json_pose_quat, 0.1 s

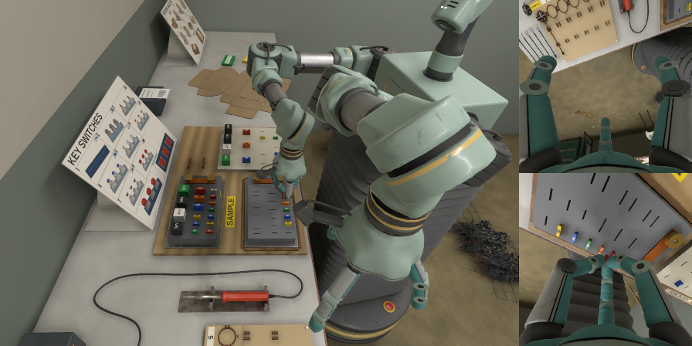R 394 36 93, -1 -1 -100, -18 -98 1, 0, tips 0 -9 144, 5 6 143, -4 6 144. L 430 439 353, 0 0 -100, 0 -100 0, 142, tips 0 82 147, 71 -41 147, -71 -41 147. Base. Camera 617 605 754, -17 -69 -70, -98 21 4
{"right": {"position": [0.394, 0.036, 0.093], "rotation": [0.004, 0.996, -0.090, -0.002], "gripper": 0.000, "thumb": [0.000, -0.009, 0.144], "index": [0.005, 0.006, 0.143], "middle": [-0.004, 0.006, 0.144]}, "left": {"position": [0.430, 0.439, 0.353], "rotation": [0.000, -1.000, 0.000, 0.001], "gripper": 0.142, "thumb": [0.000, 0.082, 0.147], "index": [0.071, -0.041, 0.147], "middle": [-0.071, -0.041, 0.147]}, "base": [0.000, 0.000, 0.000]}

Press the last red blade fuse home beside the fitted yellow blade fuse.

{"right": {"position": [0.404, 0.103, 0.091], "rotation": [0.001, 0.996, -0.090, 0.000], "gripper": 0.049, "thumb": [0.000, 0.024, 0.117], "index": [-0.031, -0.018, 0.100], "middle": [0.032, -0.019, 0.099]}}
